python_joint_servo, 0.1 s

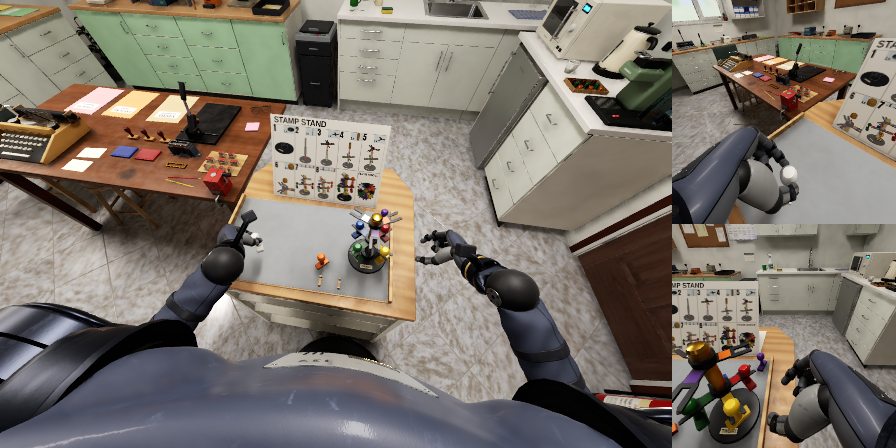R joints -18 32 -5 136 25 -58 57, 411 -180 185, 18 57 -80, 96 -29 1, 26, tips 15 19 124, 15 76 126, 6 44 74, -10 40 66, -21 40 59. L joints -21 31 -11 135 -15 -79 103, 403 293 149, 47 -23 -85, -44 -90 0, 13, tips 15 -26 124, 15 -63 125, 7 -45 65, -10 -41 58, -21 -41 52. Torso joints 878. Base. Head 8 57. Camera 119 10 715, 54 8 -84, 14 -99 0
right.servo_j([-0.316, 0.566, -0.088, 2.367, 0.438, -1.020, 0.996])
right.gripper.move(0.026)
right.move_thumb(0.015, 0.019, 0.124)
right.move_index(0.015, 0.076, 0.126)
right.move_middle(0.006, 0.044, 0.074)
right.move_ring(-0.010, 0.040, 0.066)
right.move_little(-0.021, 0.040, 0.059)
left.servo_j([-0.366, 0.544, -0.189, 2.362, -0.263, -1.383, 1.799])
left.gripper.move(0.013)
left.move_thumb(0.015, -0.026, 0.124)
left.move_index(0.015, -0.063, 0.125)
left.move_middle(0.007, -0.045, 0.065)
left.move_ring(-0.010, -0.041, 0.058)
left.move_little(-0.021, -0.041, 0.052)
torso.move(0.878)
base.move(0.000, 0.000, 0.000)
head.move(0.139, 0.998)

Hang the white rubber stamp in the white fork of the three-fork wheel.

right.servo_j([-0.317, 0.566, -0.089, 2.364, 0.438, -1.017, 0.994])
right.move_thumb(0.015, 0.018, 0.124)
right.move_little(-0.022, 0.040, 0.058)
left.servo_j([-0.256, 0.561, -0.269, 2.365, -0.185, -1.382, 1.694])
left.gripper.move(0.000)
left.move_thumb(0.016, -0.033, 0.123)
left.move_index(0.016, -0.055, 0.123)
left.move_middle(0.007, -0.045, 0.064)
left.move_ring(-0.010, -0.042, 0.057)
left.move_little(-0.021, -0.040, 0.053)
torso.move(0.879)
